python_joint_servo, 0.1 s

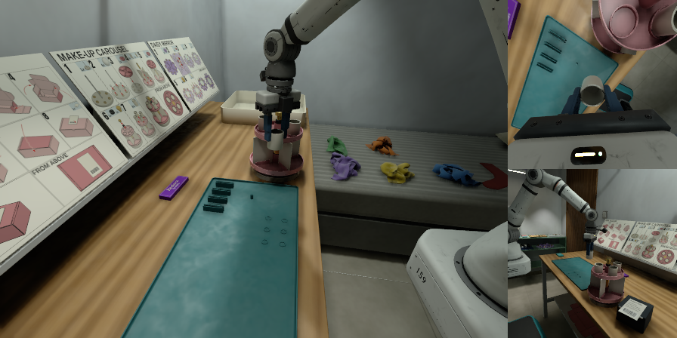R joints 45 28 99 0 54 13, 445 -378 216, 0 1 -100, -85 -53 0, 42. Torso joints 502. Camera 469 288 483, 5 -87 -50, -100 -7 2
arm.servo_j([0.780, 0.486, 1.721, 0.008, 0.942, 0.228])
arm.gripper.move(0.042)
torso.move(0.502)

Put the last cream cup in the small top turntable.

arm.servo_j([0.841, 0.555, 1.576, -0.001, 1.008, 0.190])
arm.gripper.move(0.032)
